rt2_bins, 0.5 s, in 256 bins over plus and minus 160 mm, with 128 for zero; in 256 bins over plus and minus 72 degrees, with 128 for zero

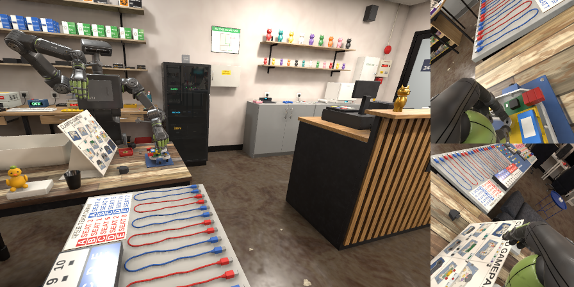R 424 -45 1106, 0 0 -100, 100 0 0, 96, tips 15 -12 123, 21 106 124, 4 106 125, -13 107 122, -28 104 102. L 596 311 805, -1 1 -100, -98 -17 1, 0, tips 12 -38 122, 17 -58 124, 7 -44 71, -10 -40 63, -21 -39 57. Base. Camera 1747 137 1244, -86 40 -32, 41 91 4

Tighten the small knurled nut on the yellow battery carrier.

0 129 128 128 128 128 128 0 128 128 128 128 128 128 128 128 128 128 128 128 128 128 128 131 129 127 128 129 50 255 124 145 137 124 113 137 128 128 126 128 128 127 128 128 127 128 128 128
